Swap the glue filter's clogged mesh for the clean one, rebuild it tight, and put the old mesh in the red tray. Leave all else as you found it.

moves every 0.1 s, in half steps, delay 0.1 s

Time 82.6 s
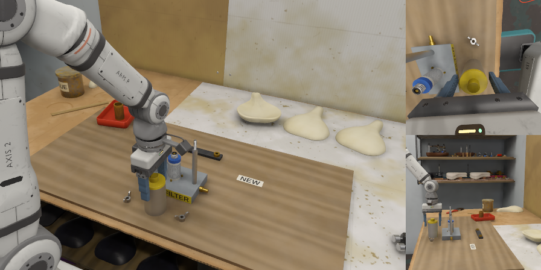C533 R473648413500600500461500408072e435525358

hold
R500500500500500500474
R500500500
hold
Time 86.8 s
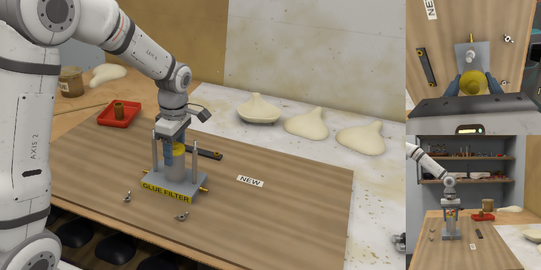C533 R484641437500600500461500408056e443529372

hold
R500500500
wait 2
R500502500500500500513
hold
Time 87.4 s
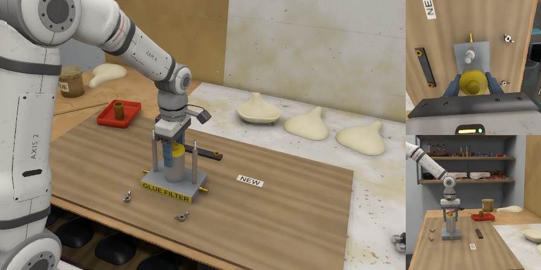C533 R484641437500600500461500408058e444529372

hold
hold
R500490500
R500474500
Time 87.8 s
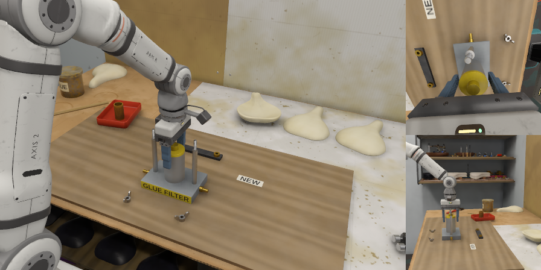C533 R484641437500600500461500408069e444529372

R500448500
R501424501
R511422523
R527444558
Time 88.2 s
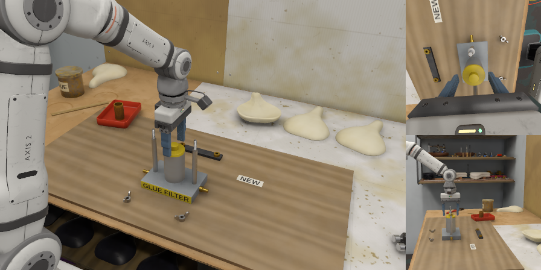C533 R484629438500600500461500408069e441527368

R538472589500500500473
R544492600
R542498602
R542502602
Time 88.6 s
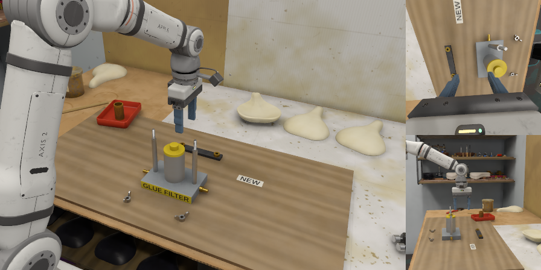C533 R492624458500600500461500408058e449534382

R541516595
R537542582
R527572558
R513596533
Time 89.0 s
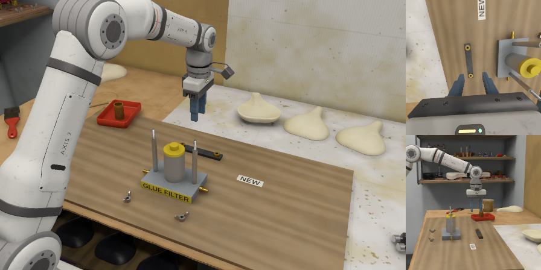C533 R499629474500600500461500408042e455542395

R504604510
R501600501
R500584500
R500560500
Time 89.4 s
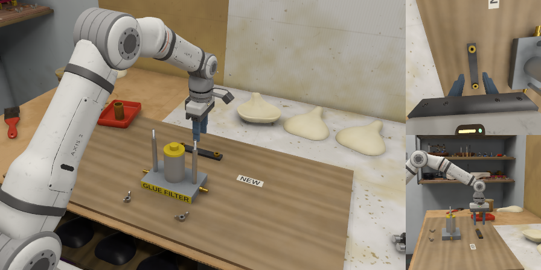C533 R500652477500600500461500408042e460551404

R499534499
R499514499
hold
hold
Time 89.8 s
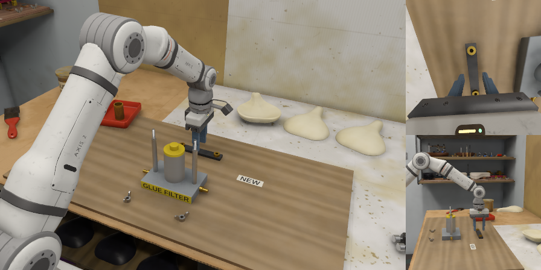C533 R500656477500600500461500408042e461552405

hold
R500500500
R500502500
R500512500
R500522500
R500528500
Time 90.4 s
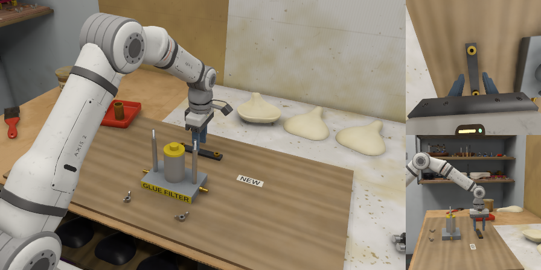C533 R500658477500600500461500408042e461553406

R501526499
R501516499
R500506500
hold
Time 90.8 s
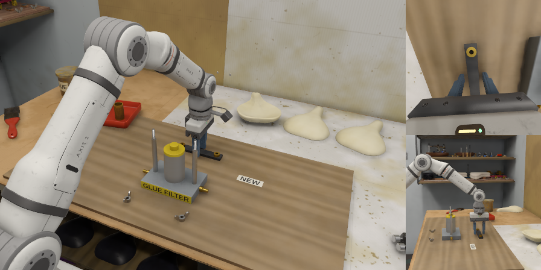C533 R500662477500600500461500408042e462554407

R499500499500500500473
hold
hold
hold
hold
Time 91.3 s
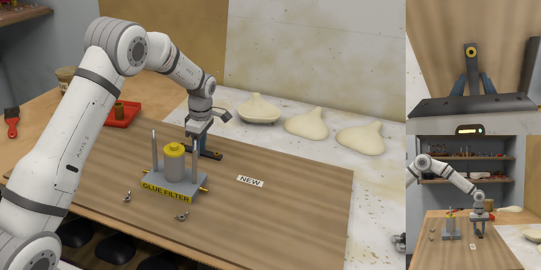C533 R500662476500600500461500408033e462554407

hold
hold
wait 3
R500484500
R500464500
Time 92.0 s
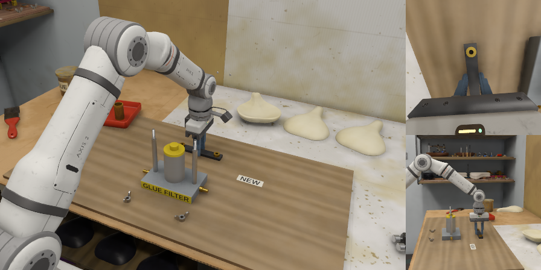C533 R500662476500600500461500408024e462554407

R500436500
R500414500
R501396501
R500388500
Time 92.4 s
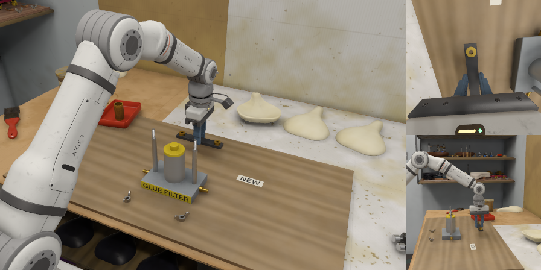C533 R500649477500600500461500408024e460550404

R500388497
R499390496
R496402490
R493418484
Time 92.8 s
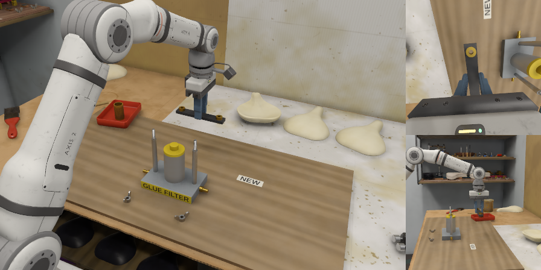C533 R500624476500600500461500408024e456543396

R490440476
R487458467
R482478459
R479490450
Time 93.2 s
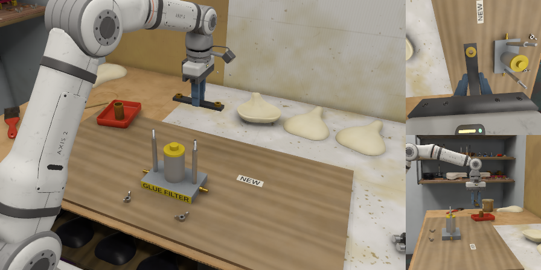C533 R498615471500600500461500408024e453540392

R477496446
R476496442
R475496441
R475496441
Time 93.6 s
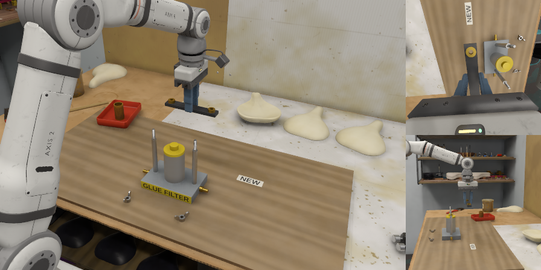C533 R493615458500600500461500408024e447532380

R475496443
R475496443
R476498445
R477498449
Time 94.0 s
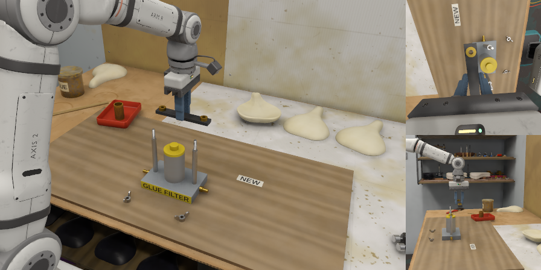C533 R488615446500600501461501408024e442528370

R480500458
R484504465
R490510473
R493512482
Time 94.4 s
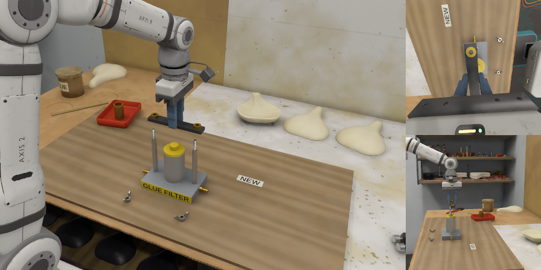C533 R485616439500600500461500408024e439526365

R496516490
R499518496
hold
R500502500
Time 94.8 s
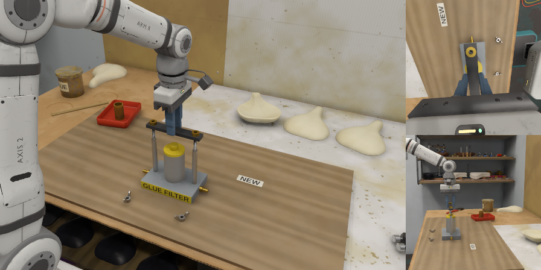C533 R484620437500600500461500408024e438526364

R500498500
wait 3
R497500500
R499504501
R500506500
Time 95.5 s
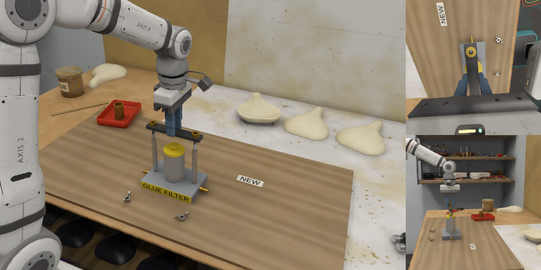C533 R484620437500600500461500408024e438526364

R500508500
R499508499
R499510499
R500508500
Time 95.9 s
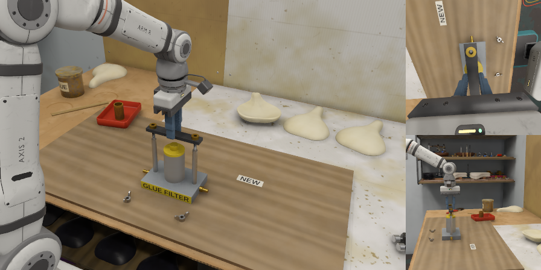C533 R484622437500600500461500408024e439526364

R500508500
R500508500
R500508500
R500508500
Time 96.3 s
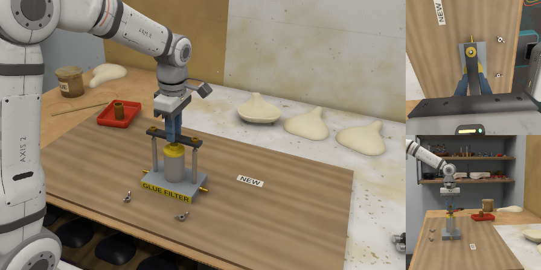C533 R484625437500600500461500408024e439526365

R500508500
R500508500
R500508500
R499508499
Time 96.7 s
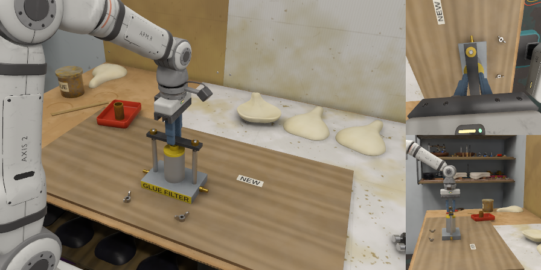C533 R484627437500600500461500408024e440527366

R499508499
R500508500
hold
R501500499
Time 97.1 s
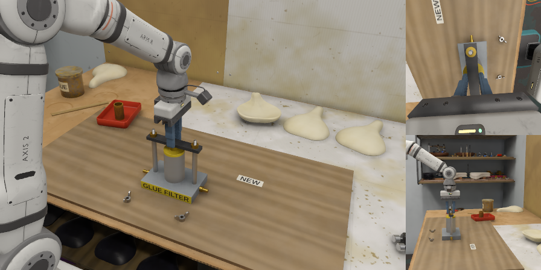C533 R484628437500600500461500408024e440527367

hold
hold
R500502500500502500513
hold
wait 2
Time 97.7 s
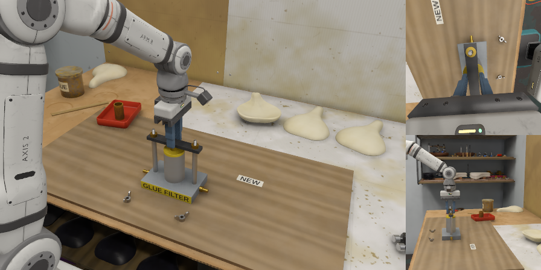C533 R484629437500600500460500408035e440527367

R500496500
R500482500500498500500
R496464499
R477448486500498500500
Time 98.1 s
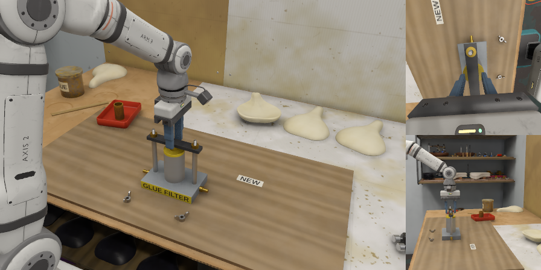C533 R484626437500600500461500408037e439526366

R455444472500496500513
R428462456
R411486448499496501500
R403504442499496501500
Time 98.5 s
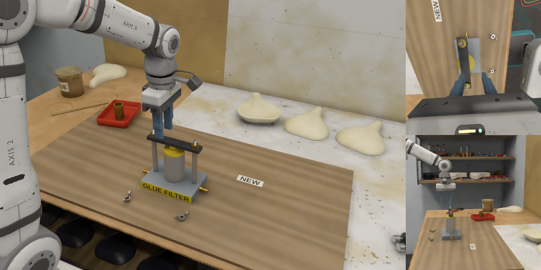C533 R476618432500600500463501407043e433524357

R407516443500496500500
R427546455500496500500
R451580470499496501500
R476606487499496501500
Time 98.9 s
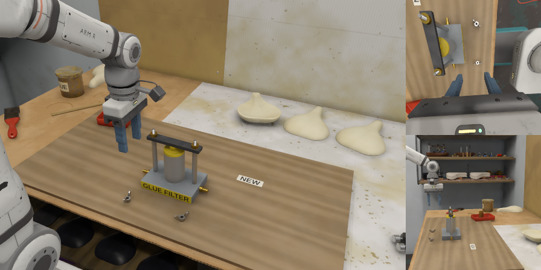C533 R456624420501600500466501406050e425523344

R490612496500496503500
R499608499501496501500
R500600500
R500576500500498500500
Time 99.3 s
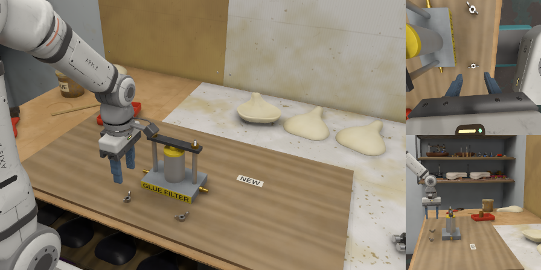C533 R454646419500600500468500405050e431524357

R500550500500498500500
R500524500
hold
R500500500
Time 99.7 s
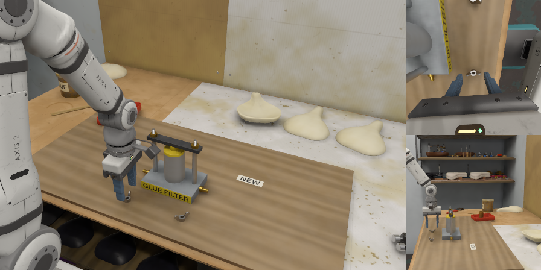C533 R454656419500600500469500405050e433525363

hold
R500502500
R500512500
R500522500
R500528500
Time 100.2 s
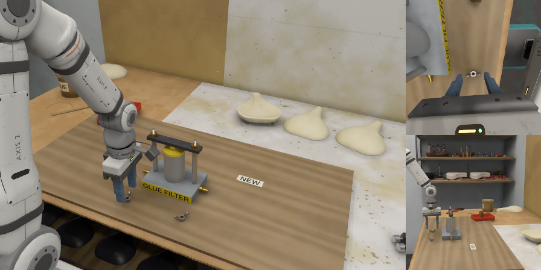C533 R454658419500600500469500405050e434526365

R500526500
R500516500
hold
hold
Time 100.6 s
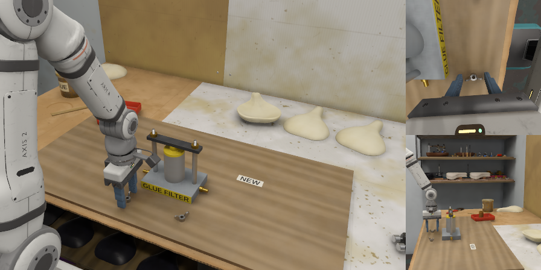C533 R454661419500600500469500405050e435527369

R500500500500500500480
hold
hold
hold
hold
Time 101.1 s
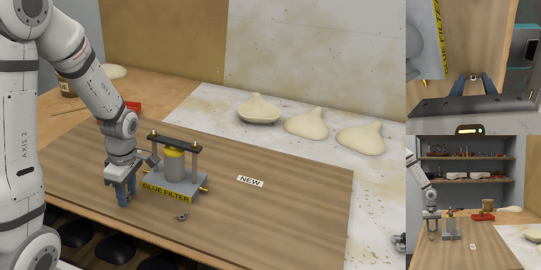C533 R454662419500600500469500405039e435527369

hold
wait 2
R500482500500498500500
R500462500500494500500
R501432499500490500500
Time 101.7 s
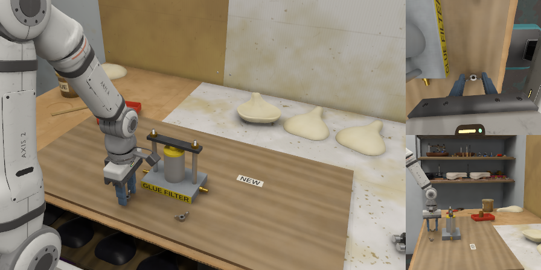C533 R454658419500600500471500404039e434526365

R501412499500488500500
R500396500500486500500
R500392500500484500500
R500390500500484500500
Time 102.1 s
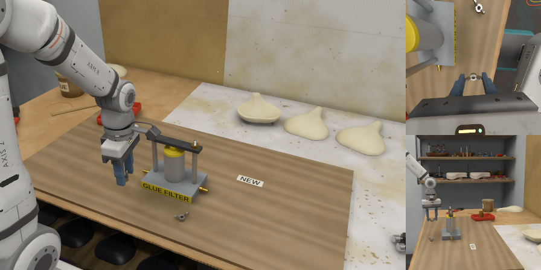C533 R454638419500600501481501402039e428523349

R503390503500484500500
R513396518497482500500
R527410538497480500500
R542442565500480500500
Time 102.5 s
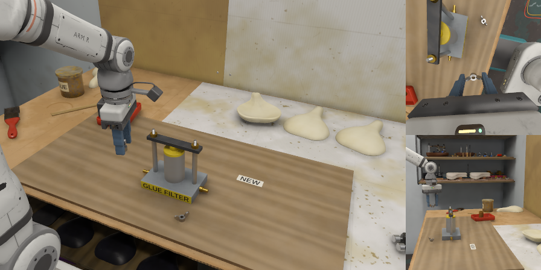C533 R457617423500600500493500400039e425523343

R552474581500482500500
R555496584500486500500
R551504574500488500500
R535510552501490499500
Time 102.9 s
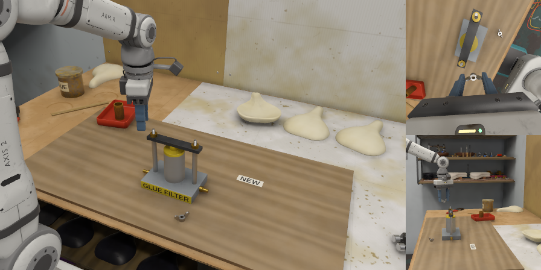C533 R467614438499600499504499400039e432524358

R523518534501494499500
R510524516
R504524504
R500516500
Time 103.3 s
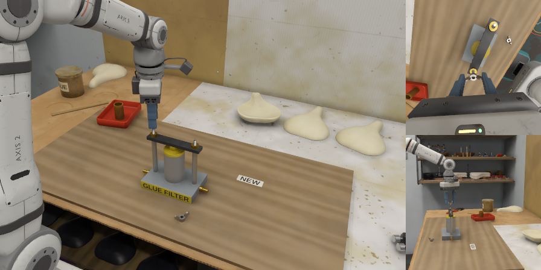C533 R470618443500600500507500400039e435526364

hold
hold
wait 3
R499504499
R500508500
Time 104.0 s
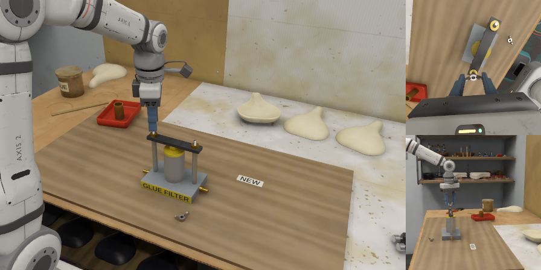C533 R470619443500600500507500400039e435526364

R500510500
R500510500
R500510500
R499510501
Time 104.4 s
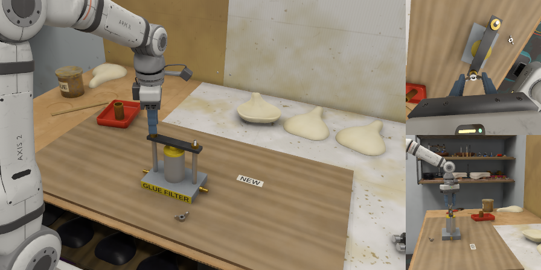C533 R470621443500600500507500400039e435526365

R500508500
R500504500
R500502500
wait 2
R500502500500500500512
hold
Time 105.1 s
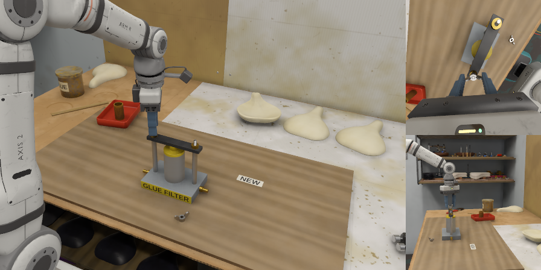C533 R470622443500600500507500400039e435526365

hold
hold
hold
hold
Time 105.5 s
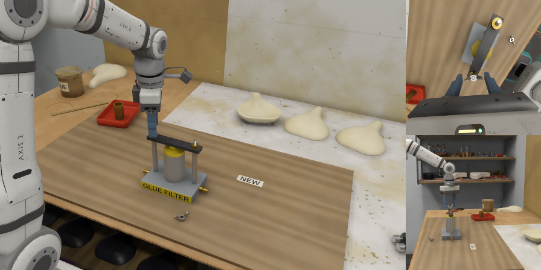C533 R470622443500600500507500400051e435526365

R510496501
R527490501
R531488511500498500500
R518492524500494500500
R494498523500490500500
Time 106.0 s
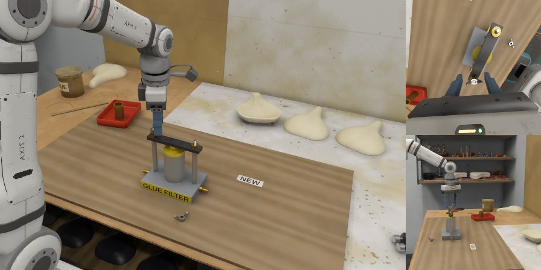C533 R474621444500600500507500400051e437526366

R473502507500488500500
R458500497500488500500
R445498501500488500500
R449500517500488500500
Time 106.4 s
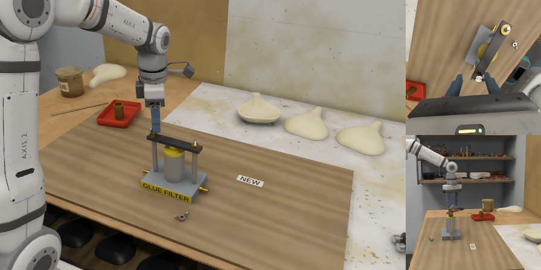C533 R470621446500600500515500401051e436526367

R467500532500490500500
R499500541500490500500
R527500541501490501500
R547500524501488501500
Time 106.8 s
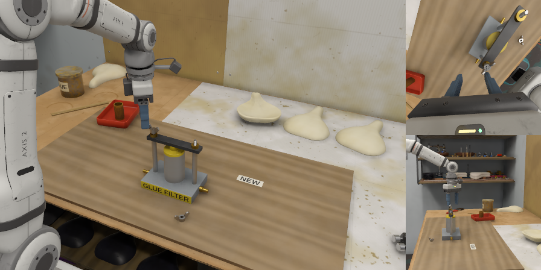C533 R464621453500600500524500403051e436528372

R554500500500488500500
R540500477500488500500
R517500460500490500500
R489500455501488499500
